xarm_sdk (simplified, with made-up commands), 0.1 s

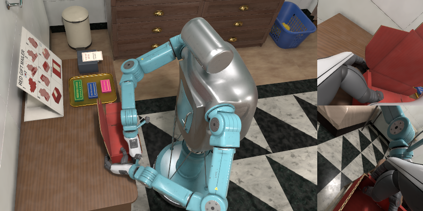R 402 140 38, 1 -14 -99, -1 99 -14, 4, tips 15 38 123, 18 56 124, 3 56 123. L 491 125 62, 7 -96 -28, -93 -16 32, 55, tips 15 -12 125, 21 -82 125, 4 -83 125. Base. Camera 534 763 1234, -20 -59 -78, -97 22 8
right.set_servo_cartesian([401.6, 140.0, 37.9, -172.0, 0.2, -179.1])
right.set_gripper_position(31)
right.move_thumb(14.8, 37.6, 122.8)
right.move_index(18.0, 55.9, 123.6)
right.move_middle(3.5, 56.4, 123.3)
left.set_servo_cartesian([490.7, 125.1, 62.0, 131.0, -64.7, -34.0])
left.set_gripper_position(491)
left.move_thumb(15.3, -11.8, 124.5)
left.move_index(21.0, -81.7, 125.3)
left.move_middle(3.8, -82.8, 124.8)
base.move(0.0, 0.0, 0.0)

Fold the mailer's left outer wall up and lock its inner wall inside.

right.set_servo_cartesian([401.9, 139.4, 37.8, -177.4, 0.2, -179.2])
right.set_gripper_position(0)
right.move_thumb(17.8, 67.0, 108.6)
right.move_index(20.1, 35.6, 113.8)
right.move_middle(4.3, 47.9, 119.2)
left.set_servo_cartesian([489.9, 124.6, 55.0, 132.8, -65.5, -35.7])
left.set_gripper_position(488)
left.move_thumb(13.0, -11.9, 124.4)
left.move_index(21.0, -81.2, 125.3)
left.move_middle(3.7, -81.9, 124.7)
base.move(0.0, -0.1, 0.0)
